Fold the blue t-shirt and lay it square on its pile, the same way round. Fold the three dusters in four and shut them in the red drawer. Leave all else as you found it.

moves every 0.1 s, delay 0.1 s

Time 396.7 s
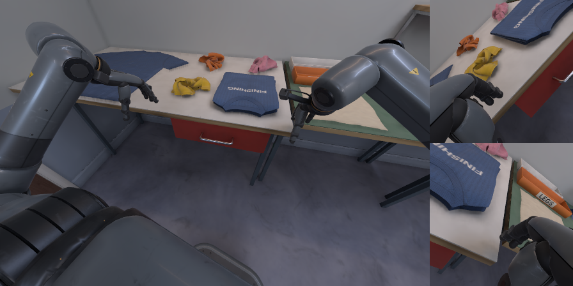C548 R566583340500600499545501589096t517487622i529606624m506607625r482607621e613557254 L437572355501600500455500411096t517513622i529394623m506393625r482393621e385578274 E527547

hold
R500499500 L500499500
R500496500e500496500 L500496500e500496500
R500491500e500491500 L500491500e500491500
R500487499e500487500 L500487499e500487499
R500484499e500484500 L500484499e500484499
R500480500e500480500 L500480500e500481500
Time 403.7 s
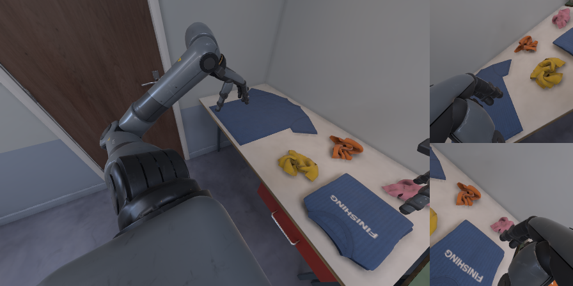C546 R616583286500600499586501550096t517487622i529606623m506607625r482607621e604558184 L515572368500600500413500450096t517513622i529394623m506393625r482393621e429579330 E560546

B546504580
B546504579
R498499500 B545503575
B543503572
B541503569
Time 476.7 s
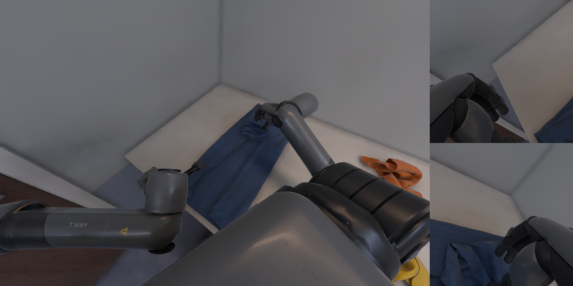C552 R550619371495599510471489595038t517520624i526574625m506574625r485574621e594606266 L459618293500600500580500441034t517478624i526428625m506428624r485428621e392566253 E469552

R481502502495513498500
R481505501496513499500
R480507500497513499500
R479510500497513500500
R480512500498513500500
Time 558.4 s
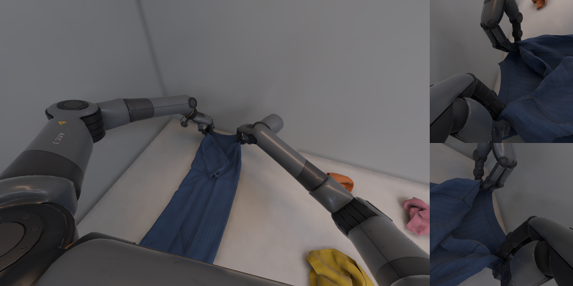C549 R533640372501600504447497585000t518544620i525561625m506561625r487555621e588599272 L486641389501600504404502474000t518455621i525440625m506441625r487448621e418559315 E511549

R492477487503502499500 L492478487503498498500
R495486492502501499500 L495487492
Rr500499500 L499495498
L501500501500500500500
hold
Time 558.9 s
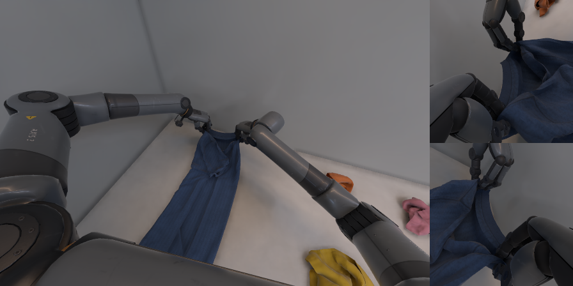C549 R531633368503600508449495586000t518544620i525561625m506561625r487554621e590600269 L484633385503600508404506472000t518455621i525440625m506441625r487448621e410551311 E511549

hold
hold
hold
R500499499
hold
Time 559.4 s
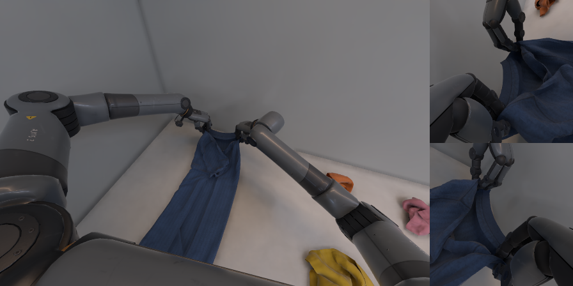C549 R531633368503600508449495586000t518544620i525561625m506561625r487554621e590600269 L484633385503600508404506471000t518455621i525440625m506441625r487448621e409551311 E511549

R500500500
hold
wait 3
Le499503499
Le496512497
L499500500e493521494
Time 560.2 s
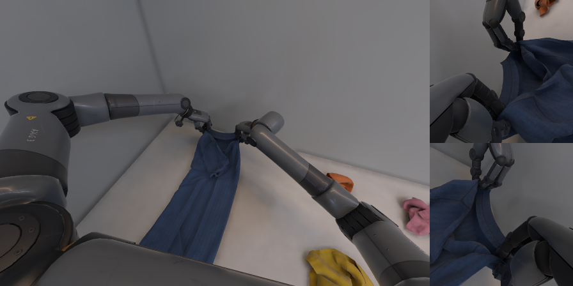C549 R531633368503600508449495586000t518544620i525561625m506561625r487554621e590600269 L484633385503600508404506472000t518455621i525440625m506441625r487448621e409552311 E511549

Le494526494
Le496526494
L499500500e497527493
Le498528492
L499499500e500528492
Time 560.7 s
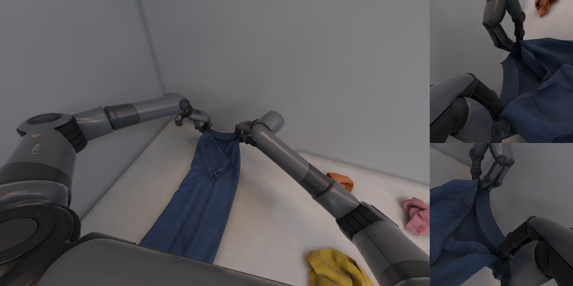C549 R531633368503600508449495586000t518544620i525561625m506561625r487554621e590600269 L484633385504600508404506472000t518455621i525440625m506441625r487448621e407564308 E511549

Le503529492
Le505529492
L499500500e506525493
L499500500501499501500e504514496
hold
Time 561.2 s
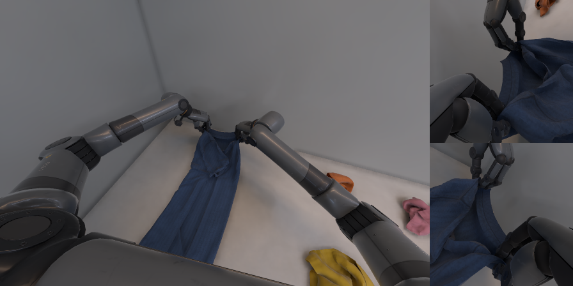C549 R531633368503600508449495586000t518544620i525561625m506561625r487554621e590600269 L484633385504600507404506472000t518455621i525440625m506441625r487448621e408579303 E511549

L500500500500500500500
hold
hold
hold
hold
hold
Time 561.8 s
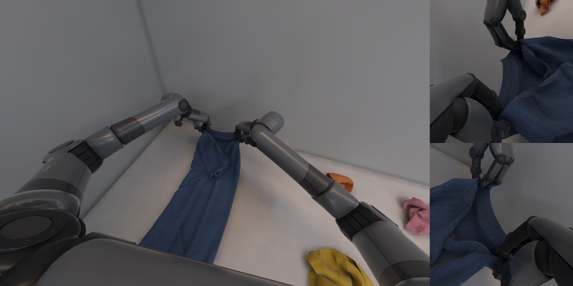C549 R531633368503600508449495586000t518544620i525561625m506561625r487554621e590600269 L483633385503600508404505471000t518455621i525440625m506441625r487448621e409581303 E511549

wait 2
Le504511497
Le510523494
Le515530492
L499500500e518530491
Le521529491
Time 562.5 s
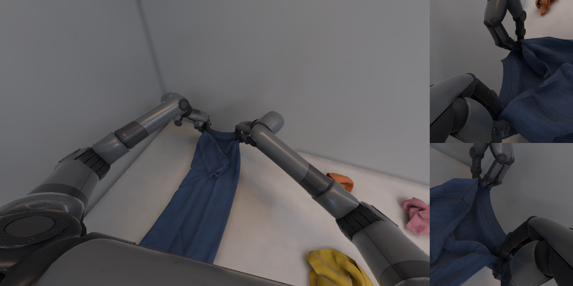C549 R531633368503600508449495586000t518544620i525561625m506561625r487554621e590600269 L484633385503600508404505471000t518455621i525440625m506441625r487448621e412588301 E511549

L499500500e524526491
Le527525492
L499500500e529522492
L499501500e524516494
Le513507497
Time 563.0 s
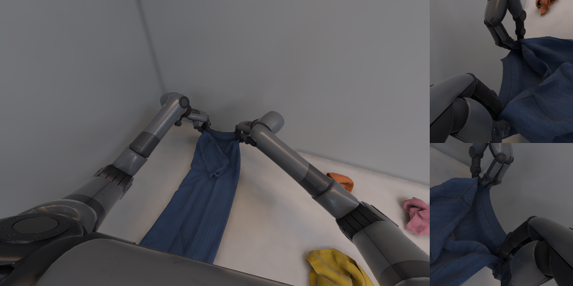C549 R531633368503600508449495586000t518544620i525561625m506561625r487554621e590600269 L484633385503600508404506472000t518455621i525440625m506441625r487448621e426602296 E511549

hold
hold
hold
hold
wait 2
R496488493502501499500 L496489493501499499500
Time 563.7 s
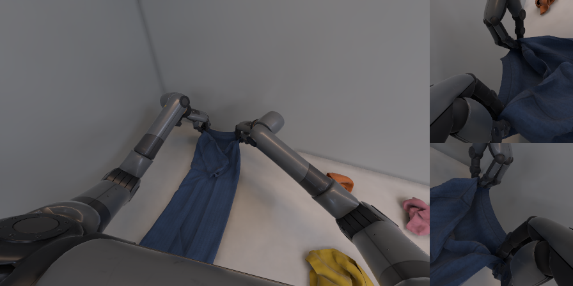C549 R531633368503600508449495586000t518544620i525561625m506561625r487554621e590600269 L484633385503600508404505472000t518455621i525440625m506441625r487448621e429604296 E511549

R492477486503501499500 L491477486503498499500
R490473482504501499500 L489472482504498499500
R490473482504502499500 L489472482504499499500
R490473484503502499500 L490473484503499498500
R491476486503501498500 L491476486503499498500
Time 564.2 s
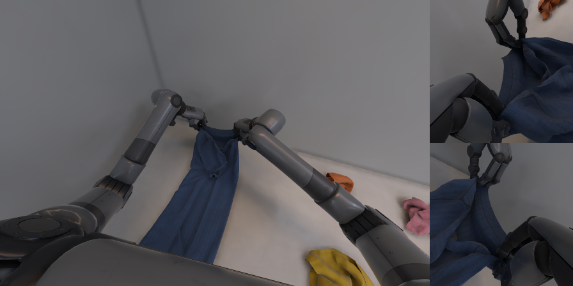C549 R527622362505599514451491586000t518544620i525561625m506561625r487554621e592601268 L480622379505599514405509470000t518455621i525440625m506441625r487448621e423607291 E511549

R494485491 L494486492
L498495497
hold
hold
hold
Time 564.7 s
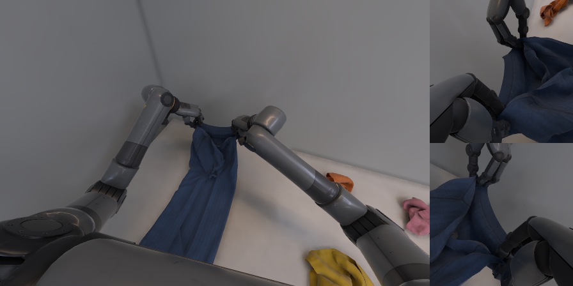C549 R525615358507598516451489587000t518545620i525561625m506561625r487554621e592600267 L477616375506598516406511469000t518455621i525440625m506441625r487448621e420607288 E511549

hold
hold
hold
hold
hold
R496492493502501500500 L496492493501499500500
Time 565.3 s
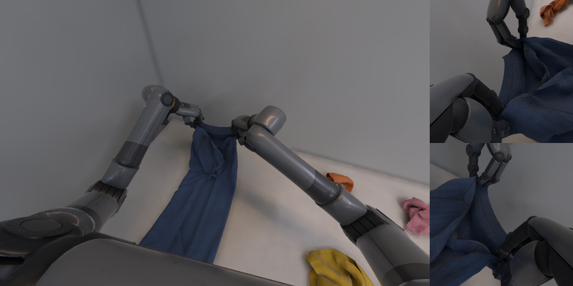C549 R524615358507598516451489587000t518545620i525561625m506561625r487554621e592600267 L477616375506598516406511469000t518455621i525440625m506441625r487448621e420607288 E511549

R492484485503501500500 L492484485503498499500
R490480481503501499500 L489480481503498498500
R490481482503501498500 L489481482503499499500
R490481484503501499500 L490482483503499499500
R490482484503502499500 L491482484503499499500
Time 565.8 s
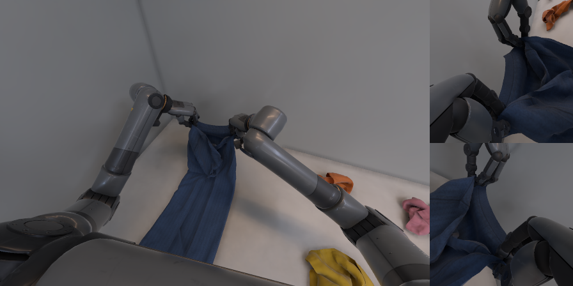C549 R520607351508597521453485587000t518545620i525561625m506561625r487554621e592601267 L473607368508597521407515467000t518455621i525440625m506441625r487448621e417609283 E511549

R490482483503502499500 L491482483503499499500
R491483484503501499500 L491483484503499498500
R495489490 L494489490
R498496496
L500500501
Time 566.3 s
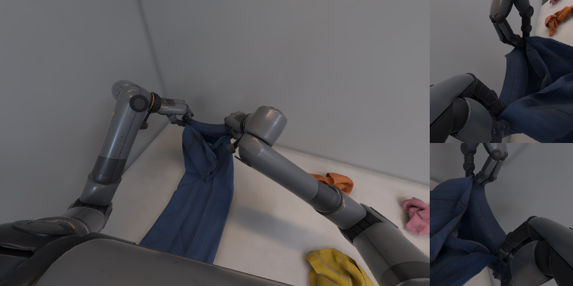C549 R516599344510596526454481587000t518545620i525561625m506561625r487554621e590601269 L469599361510596526408519467000t518455621i525440625m506441625r487448621e413610278 E511549

R501501501500500500500
hold
hold
hold
hold
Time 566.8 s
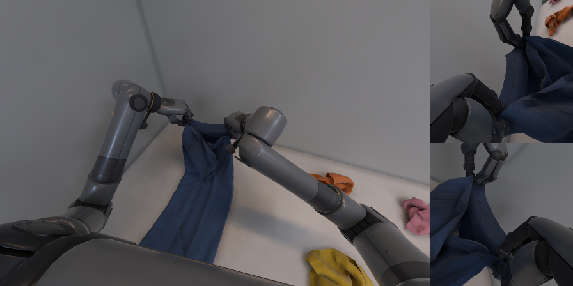C549 R516599343510596526454481587000t518545620i525561625m506561625r487554621e590601268 L469599361510596526408519467000t518455621i525440625m506441625r487448621e413610278 E511549

L501499499
hold
hold
L500500500
hold
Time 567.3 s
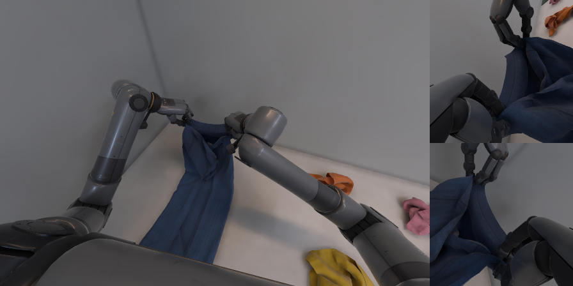C549 R516599343510596526454482587000t518545620i525561625m506561625r487554621e590601268 L469599360510596526408519467000t518455621i525440625m506441625r487448621e413610278 E511549

hold
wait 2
B497500500
B490500500
B479500500
R499498497 B468500501
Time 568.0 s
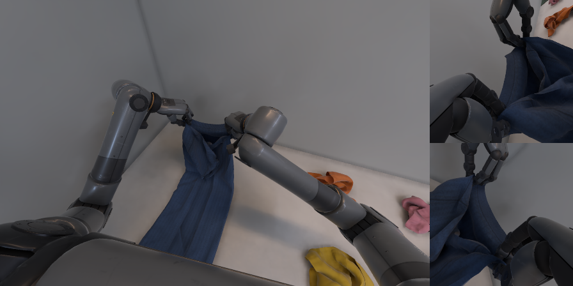C549 R516600343510596525454482587000t518545620i525561625m506561625r487554621e590601268 L469600360510596525408518467000t518455621i525440625m506441625r487448621e413610277 E511549

B458500502
B449500502
B442500502
B437500501
B434500500
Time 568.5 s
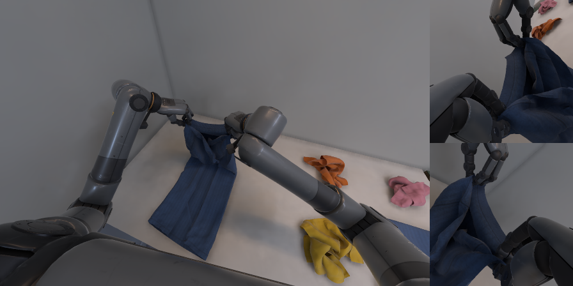C549 R516599343510596525454482587000t518545620i525561625m506561625r487554621e591601271 L469599360510596526408519467000t518455621i525440625m506441625r487448621e414610281 E511549

B433500500
B434500500
B437500499
B441500499
B448500499
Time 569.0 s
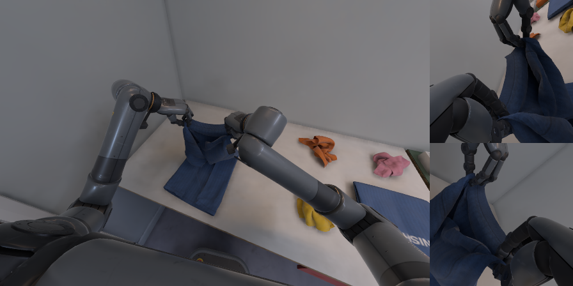C549 R516599344510596526454481587000t518545620i525561625m506561625r487554621e590601269 L469599360510596526408519467000t518455621i525440625m506441625r487448621e413610278 E511549

B456500499
B466500499
B476500500
B487500500
hold
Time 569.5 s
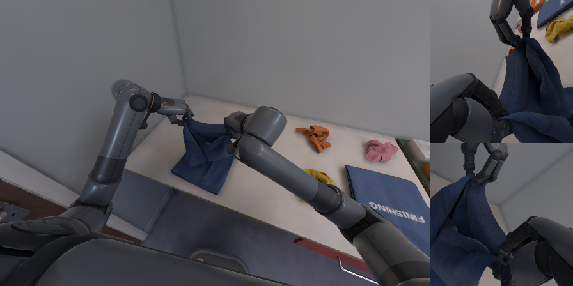C549 R516599344510596526454481587000t518545620i525561625m506561625r487554621e590601270 L469599361510596526408519467000t518455621i525440625m506441625r487448621e413610279 E511549

hold
L500501502
hold
hold
hold
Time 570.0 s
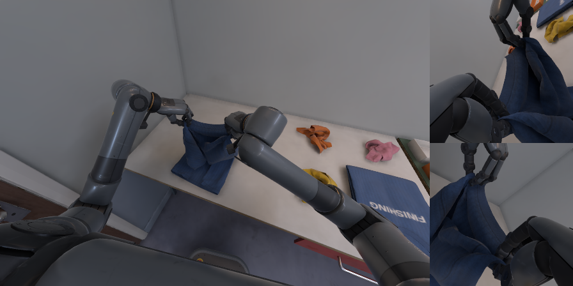C549 R516599343510596526454482587000t518545620i525561625m506561625r487554621e590601268 L469599360510596526408519467000t518455621i525440625m506441625r487448621e413610277 E511549

hold
hold
hold
hold
hold
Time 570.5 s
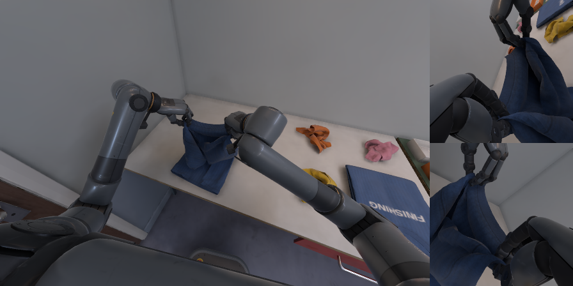C549 R516599343510596526454482587000t518545620i525561625m506561625r487554621e590601268 L469599360510596526408519467000t518455621i525440625m506441625r487448621e413610277 E511549

hold
hold
hold
hold
hold
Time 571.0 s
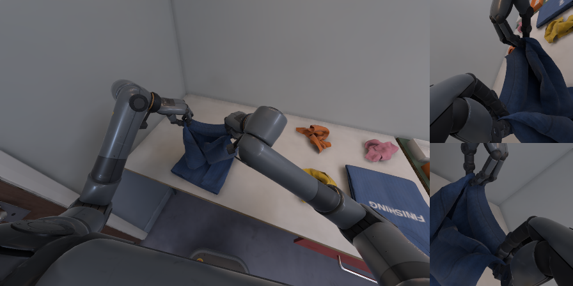C549 R516599343510596526454482587000t518545620i525561625m506561625r487554621e590601268 L469599360510596526408519467000t518455621i525440625m506441625r487448621e413610277 E511549

hold
hold
hold
hold
hold
hold
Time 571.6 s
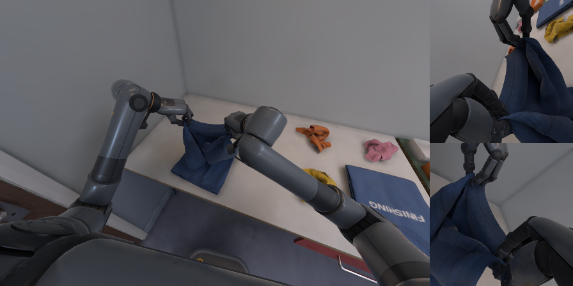C549 R516599343510596526454482587000t518545620i525561625m506561625r487554621e590601268 L469599360510596526408519467000t518455621i525440625m506441625r487448621e413610277 E511549

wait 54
R494508494503500499500 L494507495503500499500
R488515488505501498500 L488515491505501498500
R484518485506501498500 L486519488506501498500
R484518485506500498500 L486518488506501498500
R486520486506500498500 L487520489506501499500
